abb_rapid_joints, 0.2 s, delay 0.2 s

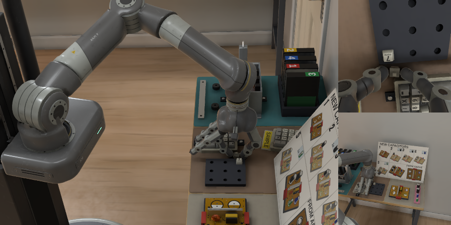R joints -75 73 -81 106 48 93 119, 548 204 24, -1 0 -100, -100 -9 1, 20, tips 0 -23 176, 30 125 157, 0 20 178, -30 122 160. Torso joints 688. Camera 812 -1008 1180, -28 73 -63, 95 30 -7
MoveAbsJ [-75.2,73.5,-81.2,106.1,48.1,93.1,119.0], vmax, fine, tool0;
g_MoveTo 19.8;
Set_thumb [0.0,-22.9,176.0];
Set_index [30.3,124.8,156.8];
Set_middle [0.0,20.2,178.3];
Set_ring [-30.3,121.7,159.7];
Set_torso [687.6];

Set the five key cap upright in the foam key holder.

MoveAbsJ [-75.2,73.5,-81.1,106.0,48.2,93.2,119.0], vmax, fine, tool0;
g_MoveTo 0.4;
Set_thumb [0.0,-16.6,176.1];
Set_index [30.3,124.0,156.6];
Set_middle [0.0,13.3,178.4];
Set_ring [-30.3,125.6,155.8];
